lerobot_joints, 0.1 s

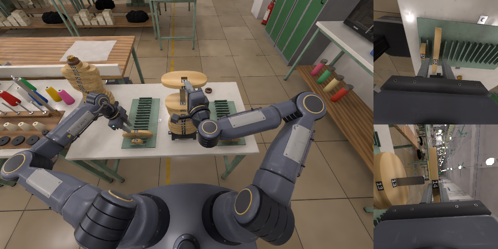R joints 27 65 81 135 19 -88 4, 484 -19 400, 97 26 -2, 2 0 100, 17. L joints 63 76 84 92 100 -85 -62, 489 299 115, 0 -27 -96, 100 0 0, 31. Torso joints 535. Base. Camera 45 -1 789, 56 -2 -83, -3 -100 0
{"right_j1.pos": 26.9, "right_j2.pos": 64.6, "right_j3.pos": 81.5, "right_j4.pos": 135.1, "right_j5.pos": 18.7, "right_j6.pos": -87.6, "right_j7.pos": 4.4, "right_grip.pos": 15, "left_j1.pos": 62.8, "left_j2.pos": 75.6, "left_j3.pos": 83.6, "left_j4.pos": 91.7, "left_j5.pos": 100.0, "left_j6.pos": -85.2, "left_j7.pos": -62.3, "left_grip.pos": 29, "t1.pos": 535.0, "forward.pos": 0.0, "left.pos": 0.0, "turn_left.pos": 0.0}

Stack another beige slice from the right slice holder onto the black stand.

{"right_j1.pos": 24.9, "right_j2.pos": 65.4, "right_j3.pos": 79.7, "right_j4.pos": 134.9, "right_j5.pos": 16.5, "right_j6.pos": -88.9, "right_j7.pos": 5.1, "right_grip.pos": 0, "left_j1.pos": 62.5, "left_j2.pos": 75.4, "left_j3.pos": 83.3, "left_j4.pos": 91.8, "left_j5.pos": 99.8, "left_j6.pos": -85.4, "left_j7.pos": -62.0, "left_grip.pos": 29, "t1.pos": 535.1, "forward.pos": 0.1, "left.pos": 0.0, "turn_left.pos": 0.0}
